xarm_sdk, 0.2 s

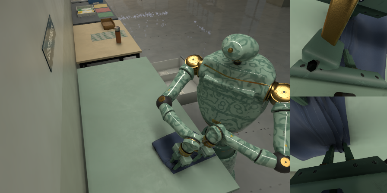R 537 -49 849, 25 -28 -93, 46 88 -14, 29. L 427 2 847, 38 -33 -86, -45 -88 14, 33. Base. Camera 1058 247 1791, -57 -53 -63, -66 75 -3
right.set_servo_cartesian([537.3, -48.8, 849.2, -171.3, 20.0, 155.6])
right.set_gripper_position(228)
left.set_servo_cartesian([427.1, 2.2, 846.6, 170.8, -29.3, -22.8])
left.set_gripper_position(256)
base.move(0.0, 0.0, 0.0)

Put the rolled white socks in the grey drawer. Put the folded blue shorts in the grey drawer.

right.set_servo_cartesian([537.5, -47.2, 849.7, -173.7, 20.1, 154.8])
right.set_gripper_position(297)
left.set_servo_cartesian([428.4, 3.9, 847.2, 173.3, -29.4, -24.0])
left.set_gripper_position(325)
base.move(0.3, -0.1, 0.0)
